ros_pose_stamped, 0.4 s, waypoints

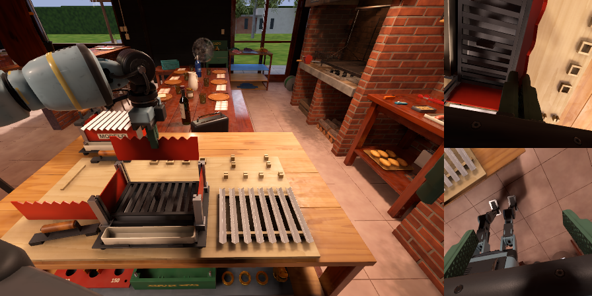R 350 -253 334, 0 0 -100, 0 -100 0, 110. L 479 343 233, 0 -1 -100, 95 30 0, 3. Base. Head 17 34. Camera 105 26 525, 79 24 -57, 29 -96 0
right_pose: {position: {x: 0.3505, y: -0.2531, z: 0.3338}, orientation: {x: 1.000, y: 0.000, z: 0.002, w: 0.000}}
right_gripper: {position: 0.1100}
left_pose: {position: {x: 0.4793, y: 0.3431, z: 0.2326}, orientation: {x: 0.590, y: 0.807, z: -0.003, w: 0.002}}
left_gripper: {position: 0.0029}
base: {forward: 0.0000, left: 0.0000, turn_left: 0.000}
head: {pan: 0.294, tilt: 0.601}

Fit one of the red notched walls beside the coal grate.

right_pose: {position: {x: 0.3500, y: -0.2534, z: 0.3341}, orientation: {x: 1.000, y: 0.000, z: 0.002, w: 0.000}}
left_pose: {position: {x: 0.4800, y: 0.3431, z: 0.1802}, orientation: {x: 0.594, y: 0.805, z: -0.006, w: 0.005}}
left_gripper: {position: 0.0000}
